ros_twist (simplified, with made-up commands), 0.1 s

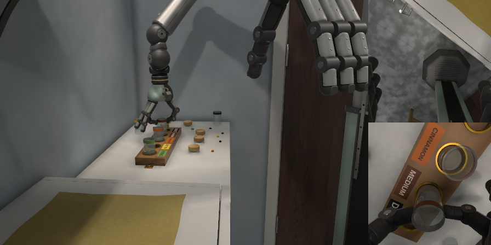R 318 -556 66, 0 1 -100, 100 5 0, 30, tips 0 -26 129, 23 79 145, 0 21 130, -23 85 142. L 433 219 321, 0 0 -100, 0 -100 0, 126, tips 0 76 145, 23 -74 147, 0 -74 147, -23 -74 147. Base. Camera 711 522 360, -40 -88 -25, -91 41 -2

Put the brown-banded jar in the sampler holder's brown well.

right_twist: {linear: {x: -0.003, y: 0.002, z: -0.043}, angular: {x: 0.00, y: 0.00, z: 0.00}}
right_gripper: {position: 0.015}
right_thumb: {thumb_x: 0.000, thumb_y: 0.000, thumb_z: 0.000}
right_index: {index_x: 0.000, index_y: 0.000, index_z: 0.000}
right_middle: {middle_x: 0.000, middle_y: 0.000, middle_z: 0.000}
right_ring: {ring_x: 0.000, ring_y: 0.000, ring_z: 0.000}
left_twist: {linear: {x: 0.000, y: 0.000, z: 0.000}, angular: {x: 0.00, y: 0.00, z: 0.00}}
left_gripper: {position: 0.126}
left_thumb: {thumb_x: 0.000, thumb_y: 0.000, thumb_z: 0.000}
left_index: {index_x: 0.000, index_y: 0.000, index_z: 0.000}
left_middle: {middle_x: 0.000, middle_y: 0.000, middle_z: 0.000}
left_ring: {ring_x: 0.000, ring_y: 0.000, ring_z: 0.000}
cmd_vel: {linear: {x: 0.000, y: 0.000}, angular: {z: 0.00}}
